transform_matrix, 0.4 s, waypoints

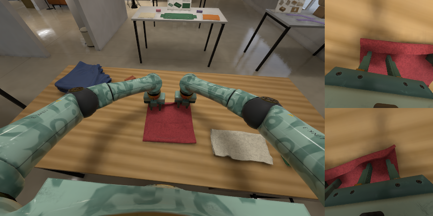R 573 -81 857, 13 0 -99, 1 -100 0, 40. L 543 83 856, 3 -1 -100, 0 -100 1, 41. Base. Camera 122 6 1421, 60 5 -80, 8 -100 0
right matrix: 0.992 0.011 0.128 0.573 0.012 -1.000 -0.002 -0.081 0.128 0.004 -0.992 0.857; gripper: 0.040
left matrix: 0.999 -0.001 0.035 0.543 -0.001 -1.000 -0.006 0.083 0.035 0.006 -0.999 0.856; gripper: 0.041
base: 0.000 0.000 0.000

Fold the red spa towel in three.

right matrix: 0.983 0.012 0.181 0.589 0.011 -1.000 0.004 -0.081 0.181 -0.001 -0.984 0.857
left matrix: 0.998 -0.002 0.062 0.564 -0.001 -1.000 -0.012 0.082 0.062 0.012 -0.998 0.857
